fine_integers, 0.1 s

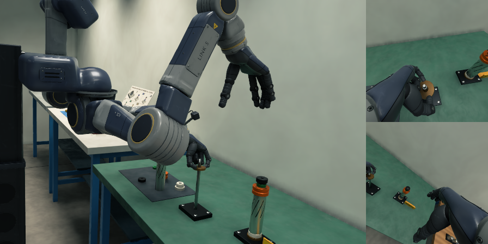R 374 -460 463, 0 0 -100, 100 0 0, 96, tips 15 -12 123, 21 106 124, 4 106 125, -13 107 122, -28 104 102. L 502 -146 169, -9 -49 -87, -96 -17 20, 24, tips 16 -20 108, 16 -74 108, 6 -45 63, -10 -43 56, -22 -41 51. Base. Camera -160 -1034 549, 53 83 -19, 85 -53 8
37395,-46011,46254,-22192,-22199,0,9600,1496,-1194,12310,2111,10563,12425,395,10617,12531,-1254,10667,12163,-2815,10435,10223,50207,-14617,16931,20817,-16592,3311,2439,1591,-1984,10850,1637,-7377,10774,626,-4468,6304,-1046,-4285,5611,-2193,-4149,5067,0,0,0

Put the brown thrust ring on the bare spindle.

37397,-45994,46257,-22188,-22193,-3,9600,1493,-1192,12310,2112,10562,12425,394,10616,12531,-1256,10666,12164,-2816,10434,10224,50178,-14549,13854,20824,-16586,3323,943,1756,-4125,9765,1959,-5397,10078,626,-4470,6295,-1068,-4311,5602,-2155,-4151,5064,-1,-1,-1
